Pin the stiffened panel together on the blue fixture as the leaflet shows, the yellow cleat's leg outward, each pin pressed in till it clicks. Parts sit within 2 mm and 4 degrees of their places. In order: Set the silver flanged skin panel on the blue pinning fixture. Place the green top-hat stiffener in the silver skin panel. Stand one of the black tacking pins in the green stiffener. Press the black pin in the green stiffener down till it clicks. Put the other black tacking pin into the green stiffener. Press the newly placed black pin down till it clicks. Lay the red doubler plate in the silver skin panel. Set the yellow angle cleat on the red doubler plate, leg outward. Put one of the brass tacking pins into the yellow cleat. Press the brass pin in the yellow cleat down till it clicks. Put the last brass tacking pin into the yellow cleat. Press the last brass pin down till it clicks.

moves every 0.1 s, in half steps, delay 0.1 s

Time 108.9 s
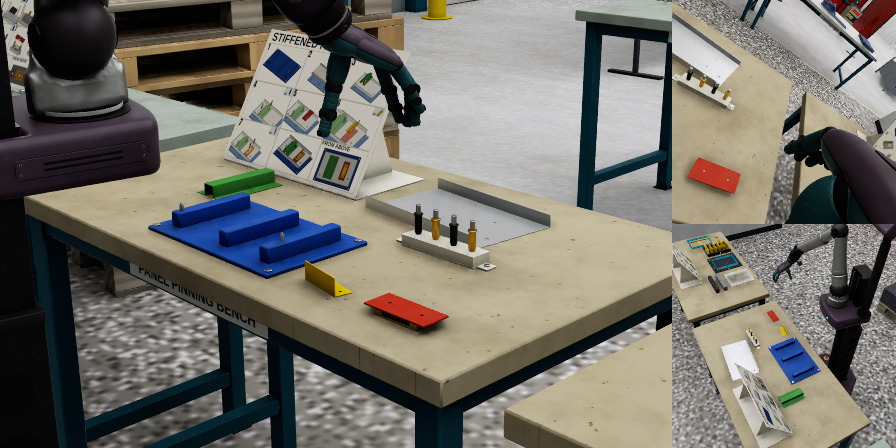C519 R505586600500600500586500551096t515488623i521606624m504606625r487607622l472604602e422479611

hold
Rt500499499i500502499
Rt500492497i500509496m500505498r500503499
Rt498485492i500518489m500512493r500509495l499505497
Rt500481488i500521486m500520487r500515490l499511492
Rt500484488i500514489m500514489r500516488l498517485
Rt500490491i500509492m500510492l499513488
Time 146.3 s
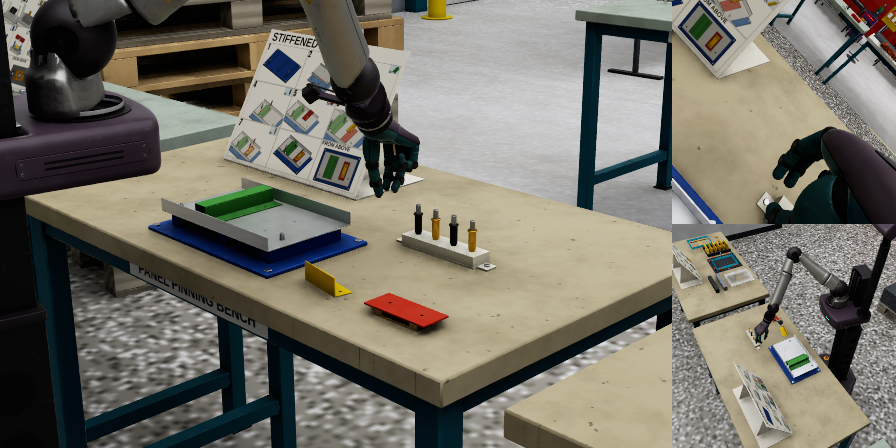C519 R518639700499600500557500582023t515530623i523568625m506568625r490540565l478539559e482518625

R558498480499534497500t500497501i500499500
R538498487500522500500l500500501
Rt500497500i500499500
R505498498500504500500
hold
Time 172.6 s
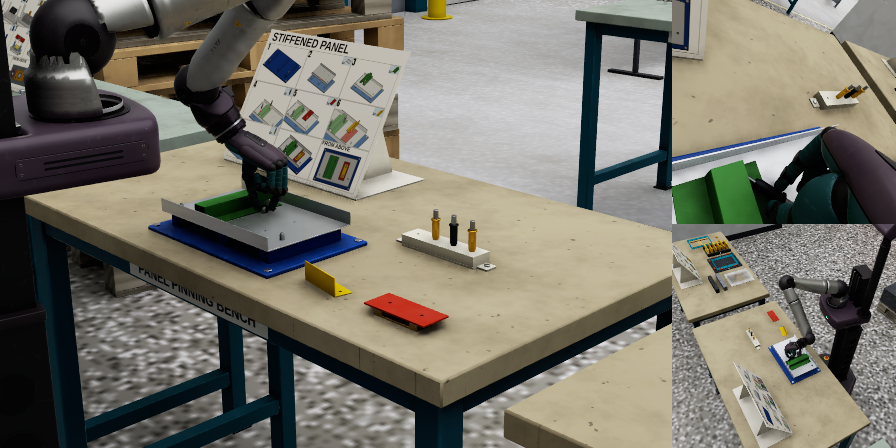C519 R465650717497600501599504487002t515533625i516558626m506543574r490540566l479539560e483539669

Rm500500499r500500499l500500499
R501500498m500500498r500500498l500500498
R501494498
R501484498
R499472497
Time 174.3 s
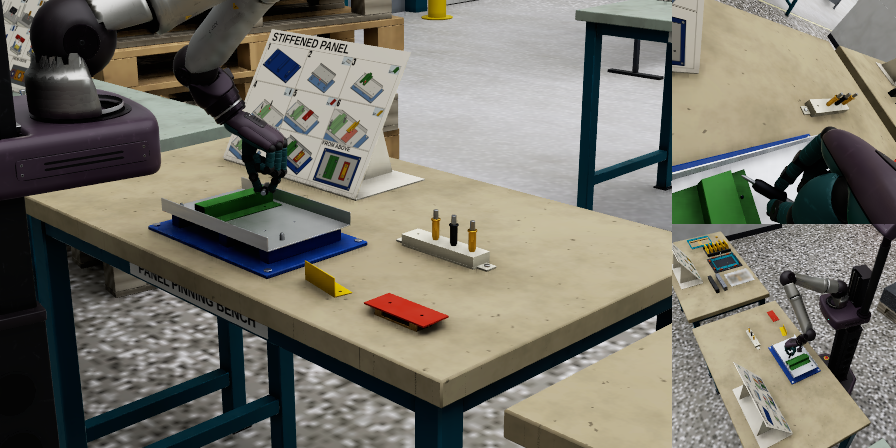C519 R465641717497600501599503488002t515534625i516558626m506544572r490540564l478539558e483532665

R574480431501466498500e509452392
R587490419501460498500e508456374
R596498414501456498500e501458364
R596502412501456498500e492464365
R597504410501456498500e484468368
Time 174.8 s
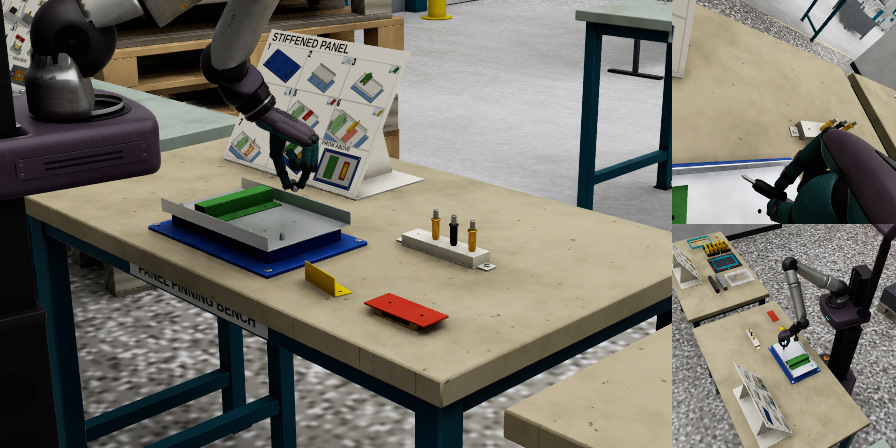C519 R480637704497600501599502512002t515534625i516558626m506544572r490540564l478539558e484522643

R597506410501456498500e479476375
R596512412501456498500e479488381
R593524415502456496500
R584548422502456496500
R570570434501458498500
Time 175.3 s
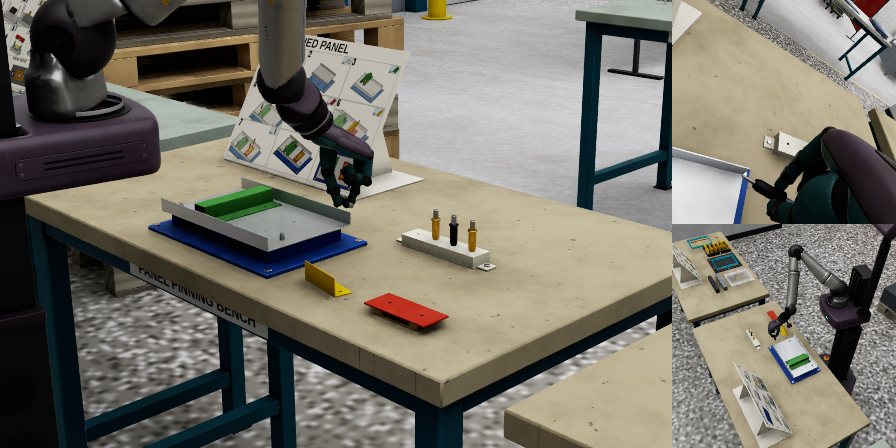C519 R501640685499600500590501544002t515534625i516558626m506544572r490540564l478539558e481518617

R547588452501462498500
R527590472501468498500
R509576489501480498500e521590459
R502556496504490500500e514570471
R501532498511498509500e502552464
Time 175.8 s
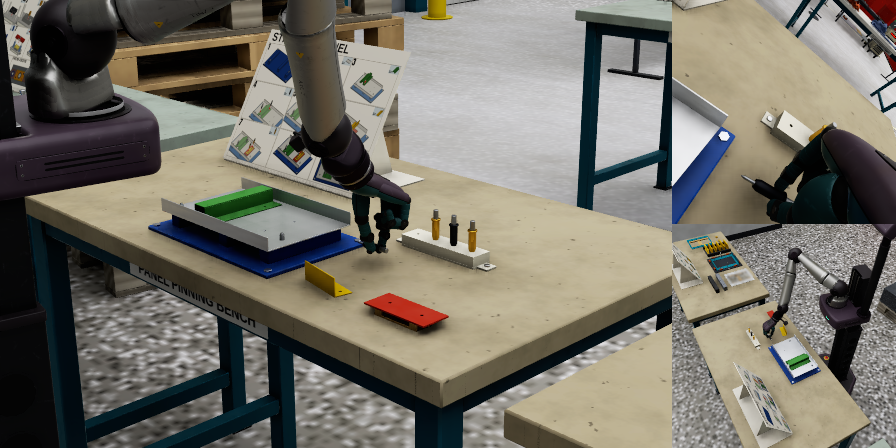C519 R512657676500600500575500566002t515534625i516558626m506544572r490540564l478539558e484534604

R502514496521500517500
R505504493527500524500
R505504493531500525500
R505504493531500525500
R502506494532500528500
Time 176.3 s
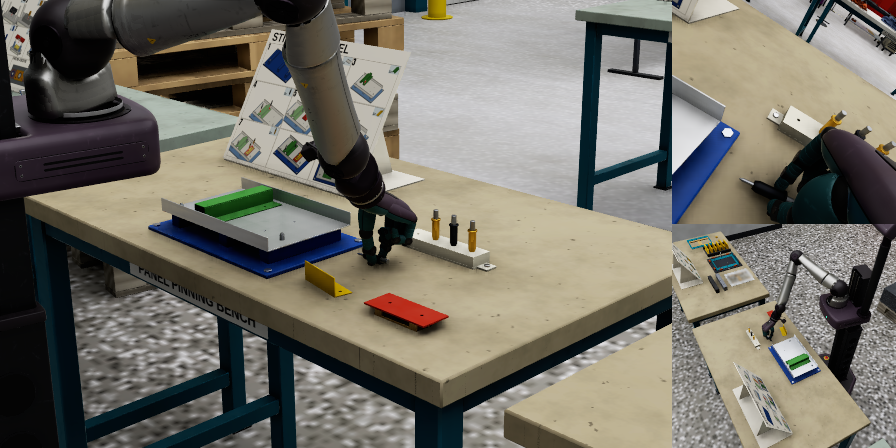C519 R512660676488598514574500567002t514534625i516558626m506544572r490540564l478539558e483542594

R502506494532500528500
R502506496532502528500
R502506496533502526500
R502508496533500526500
R502508496532500528500
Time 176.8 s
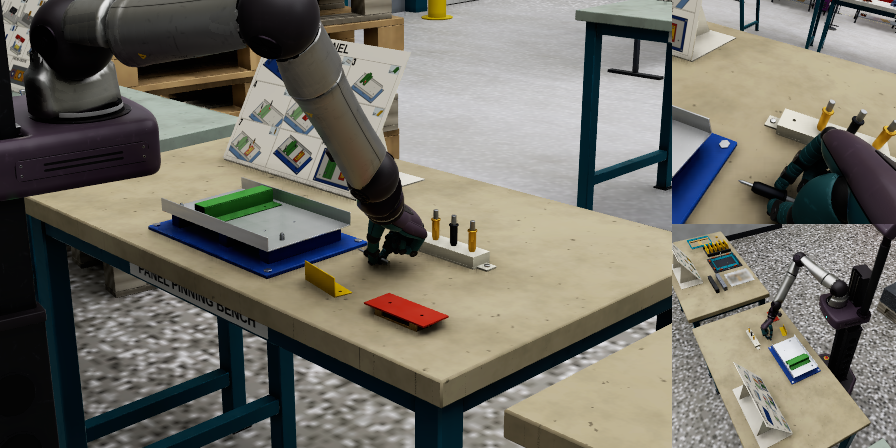C519 R513660675469589535575500567001t515535625i516558626m506544572r490540564l478539558e479551585

R501508498532500528500
R501508498532500528500
R499506497531500525500
R498496499520502519500
R497486501
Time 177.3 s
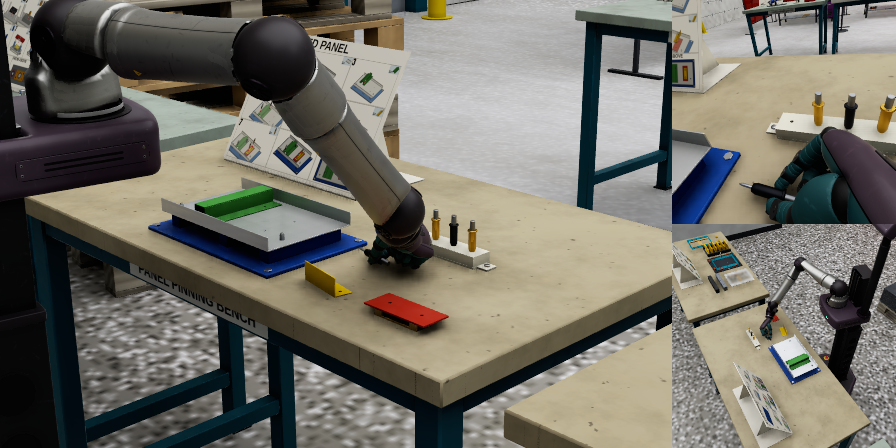C519 R513661675453571553574500567001t516535625i516558626m506544572r490540564l478539558e478563582

R497474503
R497466501502500501500
R497466501
R499470502
R499480502
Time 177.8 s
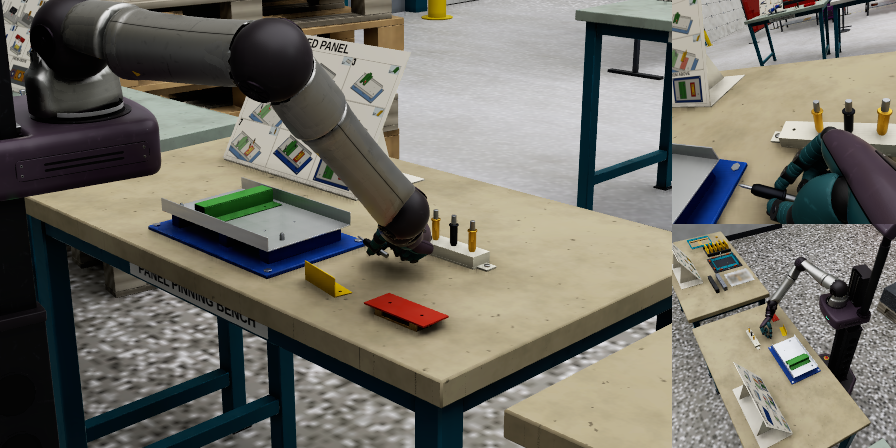C519 R513656675450566556575500567001t515535625i516558626m506544572r490540564l478539558e477562581

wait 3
R498498499
hold
R497498501
hold
hold
R496494500495510496500
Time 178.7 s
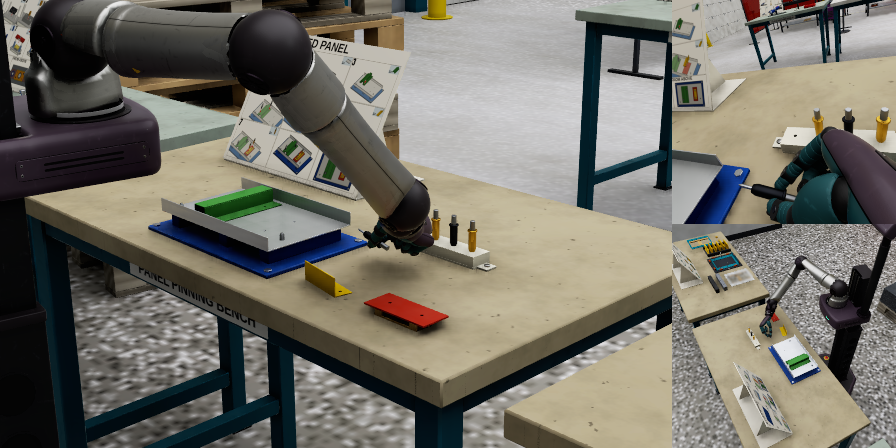C519 R513654675450566556575500567001t515535625i516558626m506544572r490540564l478539558e477560581

R494490500492520493500
R494486500489528491500
R493486501487530490500
R495484502487530490500
R497484503486530492500
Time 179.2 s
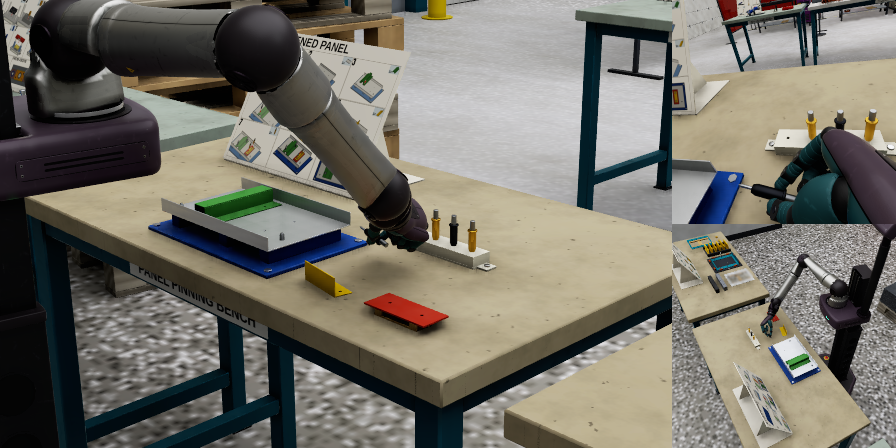C519 R513652675461571559583500556001t515535625i516558626m506544572r490540564l478539558e473558576

R497484503486530492500
R497486503483530493500
R496486505485530494500
R496486505485530494500
R497488507485530494500
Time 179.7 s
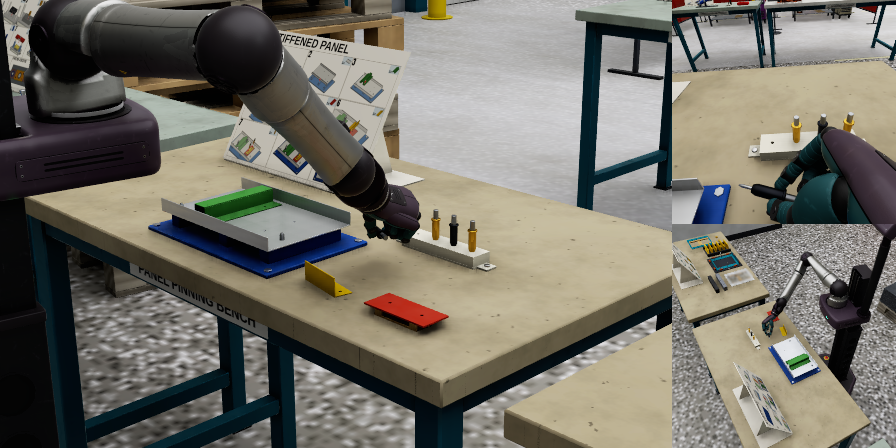C519 R513649676478579557593500536001t515535625i516558626m506544572r490540564l478539558e468557571

R499488508483530495500
R501488509484530498500e508518507
R500488511484530498500e514520514
R499490508484530498500e521516517
R500490511484530498500e529510529
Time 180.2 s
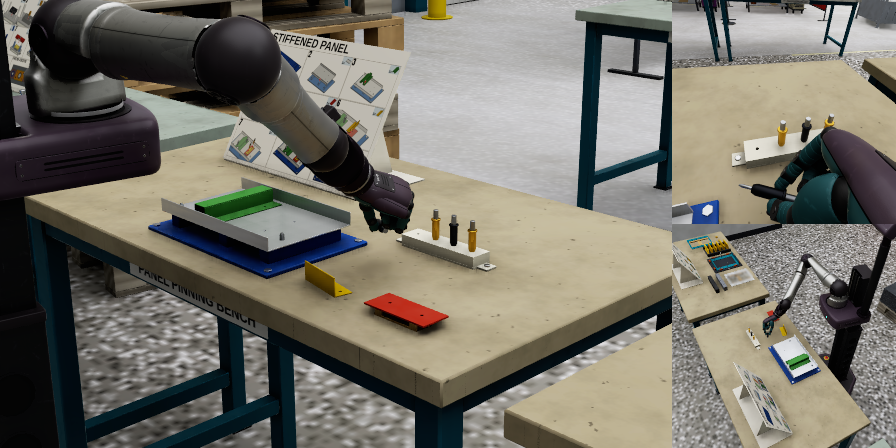C519 R514647677492586551599500514001t515535625i516558626m506544572r490540564l478539558e469561571

R502492512483530500500e535506536
R502492512483530500500e538506544
R502494512482530501500
R504494512482530501500
R504494512484530502500
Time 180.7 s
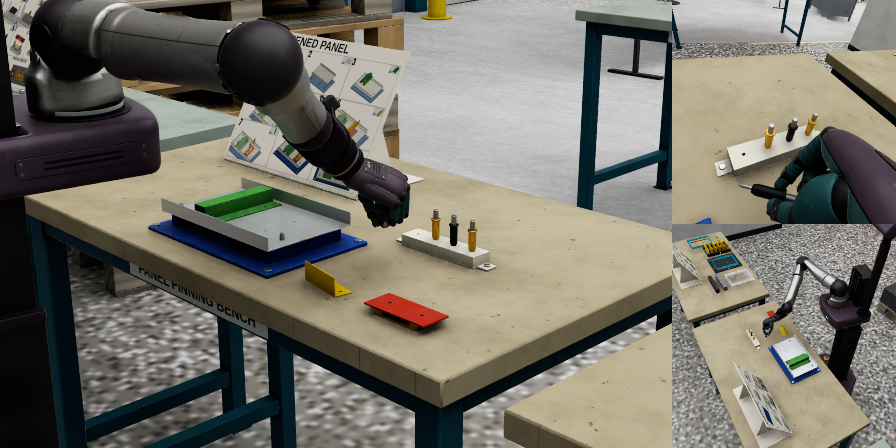C519 R515646679503591540600500492001t515535625i516558626m506544572r490540564l478539558e475562579

R506496513484530502500
R506496513484530502500
R504496512483530504500e537506563
R504496512484530507500
R504498512484530507500
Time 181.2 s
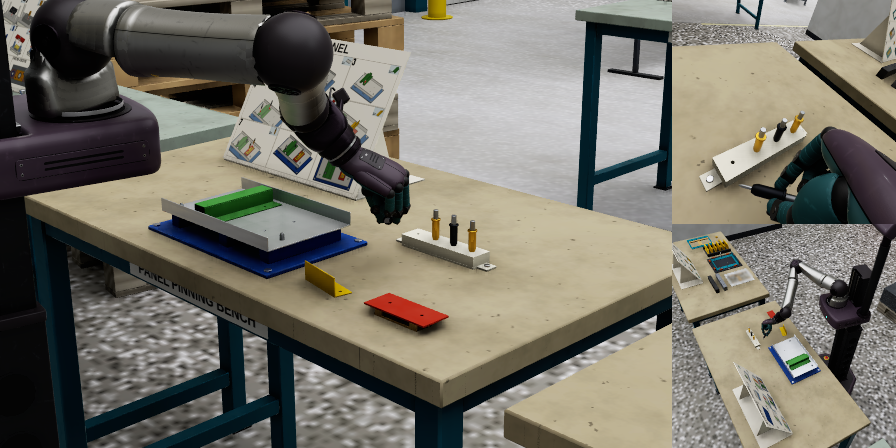C519 R517646681509596528595500470001t515535625i516558626m506544572r490540564l478539558e484562591

R506500513484530507500
R506500513484530507500
R504502510486530507500
R504504510485530509500e519520560
R503506508485530509500e516522556
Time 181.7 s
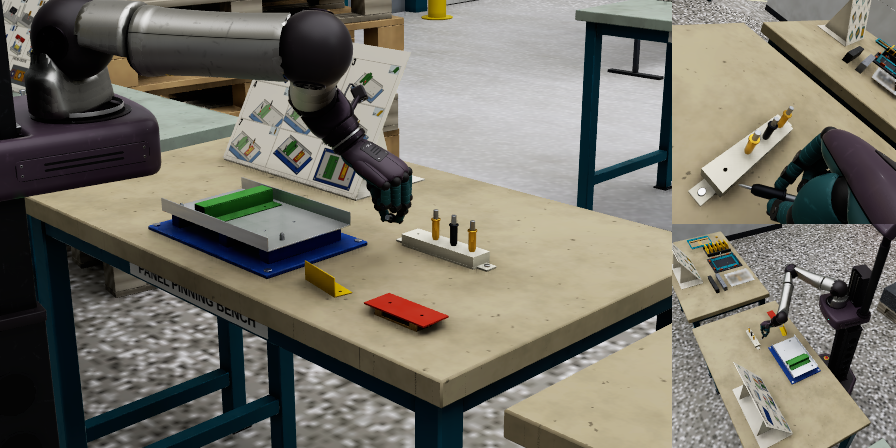C519 R518646683509598515586500449001t515535625i516558626m506544572r490540564l478539558e490564605

R501508507485530509500
R500510504487530510500
R500512504489530511500
R499512502490524509500
R500514500493518508500
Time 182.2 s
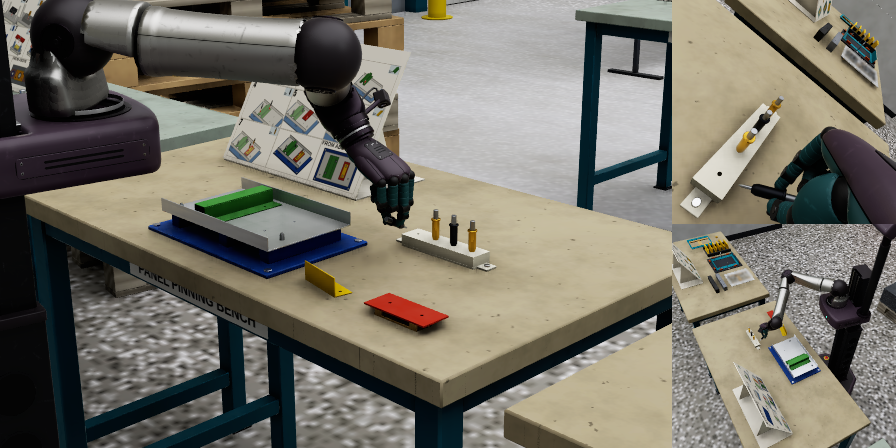C519 R519648684503600504572501431001t515535625i516558626m506544572r490540564l478539558e493568616

R498522499
R500528500
R507522505
R514510512
R514498512
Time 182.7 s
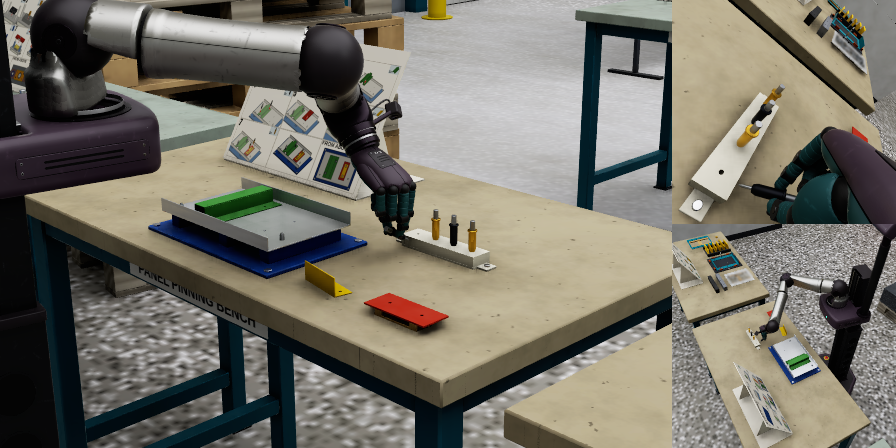C519 R519653685500600501567501426001t515535625i516558626m506544572r490540564l478539558e493571620

R511492511500502500500
R508490507
R507488505
R507490505
R507490505
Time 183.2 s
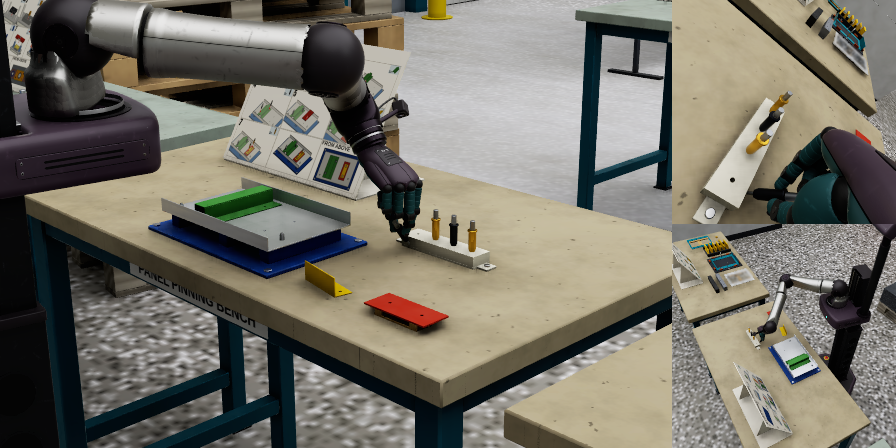C519 R522652687500600501566501425001t515535625i516558626m506544572r490540564l478539558e494570623

R506490507
R506490507
hold
hold
hold
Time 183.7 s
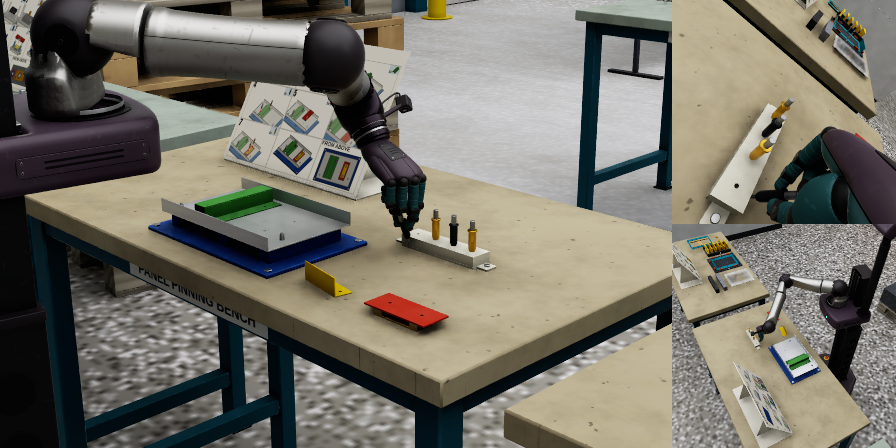C519 R524650688500600501566501425001t515535625i516558626m506544572r490540564l478539558e494569624

hold
R502496501
R505496504
R508494507e501506509
R508494507
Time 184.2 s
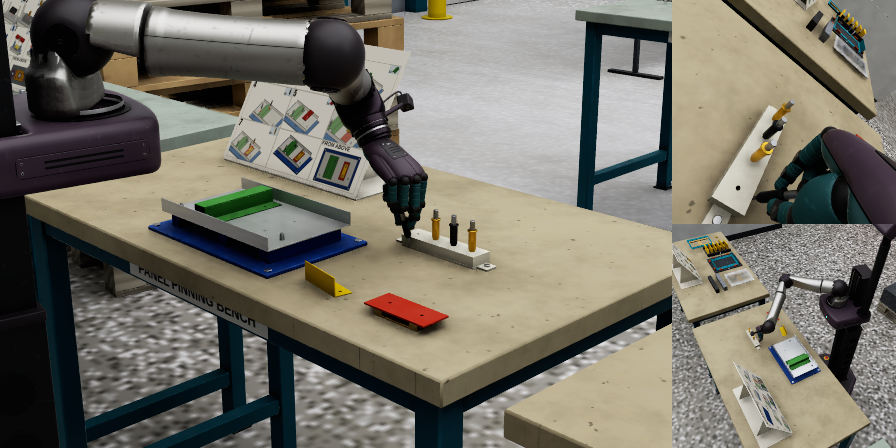C519 R524650689500600501566501425001t515535625i516558626m506544572r490540564l478539558e494569625

R508496507
R508496507
R508496507
R506496507
R499494497
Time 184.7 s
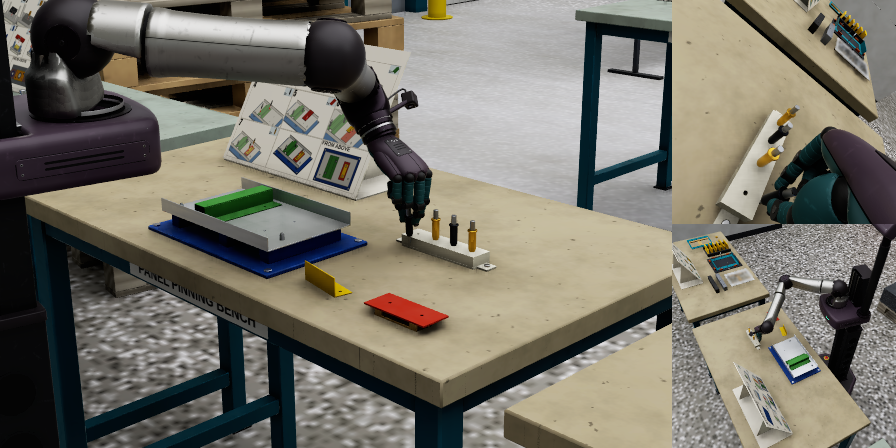C519 R526649691500600501566501425001t515535625i516558626m506544572r490540564l478539558e494570626

R489492489
R486482486
R487474488
R491468494
R495470496
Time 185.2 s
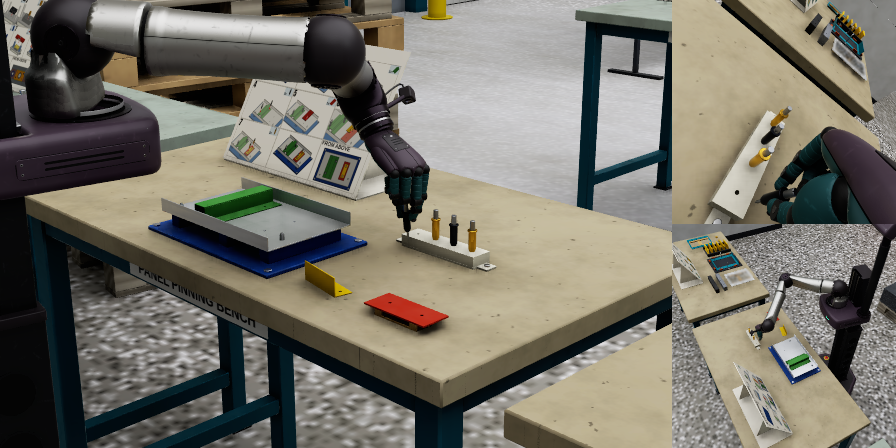C519 R525646689500600501566501425001t515535625i516558626m506544572r490540564l478539558e494568625

R497478497
hold
hold
hold
R496482500498492499500
R490466503497482501500e499484491
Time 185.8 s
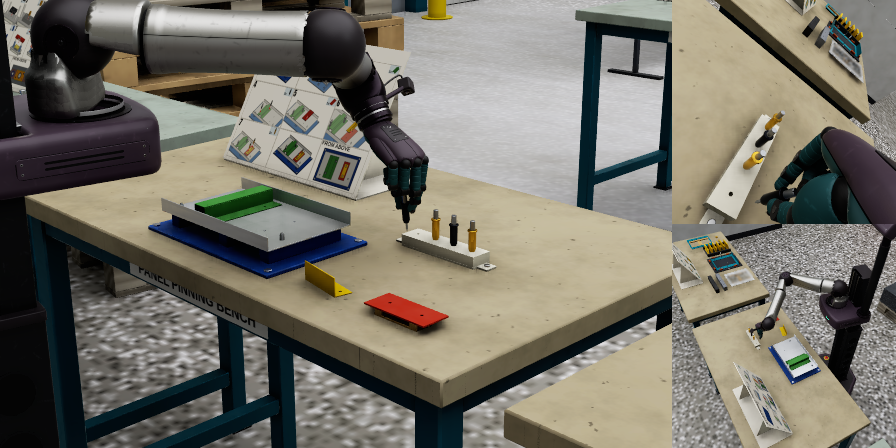C519 R524643689500600501566501425001t515535625i516558626m506544572r490540564l478539558e494566624

R476450512497472501500
R461444521497464501500
R444450531496458500500
R434462536496456500500
R426476539495456502500
